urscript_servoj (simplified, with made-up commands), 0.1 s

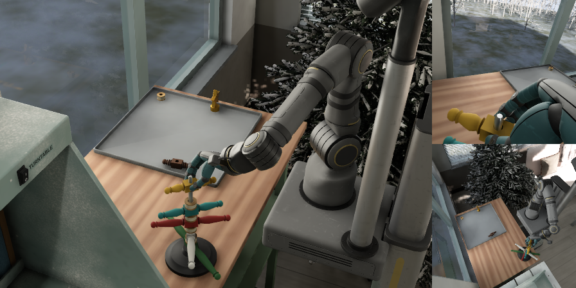R joints -43 -3 28 118 127 -68 -26, 318 299 243, 44 37 -82, 66 -75 2, 16, tips 13 26 103, 17 54 105, 3 55 105. Torso joints 570. Base. Camera -125 1257 1149, 30 -74 -60, -92 -39 2
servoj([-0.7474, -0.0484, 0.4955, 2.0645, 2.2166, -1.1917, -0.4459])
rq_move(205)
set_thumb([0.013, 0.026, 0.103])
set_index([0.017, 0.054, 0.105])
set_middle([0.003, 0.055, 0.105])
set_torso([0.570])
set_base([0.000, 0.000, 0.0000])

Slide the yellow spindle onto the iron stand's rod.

servoj([-0.7511, 0.0103, 0.5042, 2.1266, 2.1539, -1.1453, -0.3298])
rq_move(254)
set_thumb([0.015, 0.041, 0.099])
set_index([0.017, 0.043, 0.101])
set_middle([0.003, 0.051, 0.103])
